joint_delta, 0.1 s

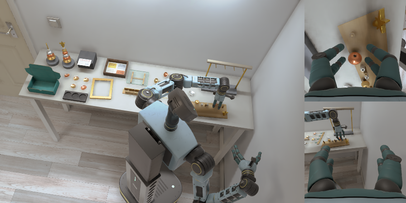R joints -16 22 69 144 -76 93 -116, 332 -331 272, 76 56 -34, 59 -81 0, 112, tips 19 -66 131, 19 66 131, -19 66 131, -19 -66 131. L joints 73 9 -72 56 69 -88 72, 585 46 44, 4 -7 -100, -88 -48 0, 50, tips 19 33 131, 19 -33 131, -19 -33 131, -19 33 131. Torso joints 695. Base. Camera -465 -381 1608, 37 38 -85, 78 -62 6

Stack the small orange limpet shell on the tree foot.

Ri500500500m500500500 L490499497493495512491501t500499500i500500500m500500500 B500500500
